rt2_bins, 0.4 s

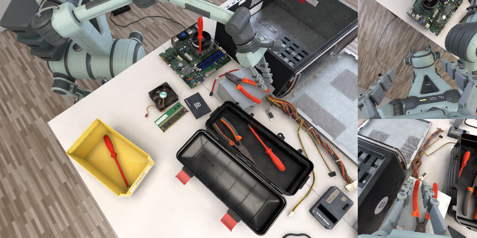R 842 -333 132, 54 -27 -80, -55 -83 -10, 23. L 372 23 327, 0 0 -100, 0 -100 0, 116. Camera 610 -748 764, -8 37 -92, 99 9 -5

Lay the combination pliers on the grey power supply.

0 111 127 177 128 128 128 122 128 128 128 128 128 128 0
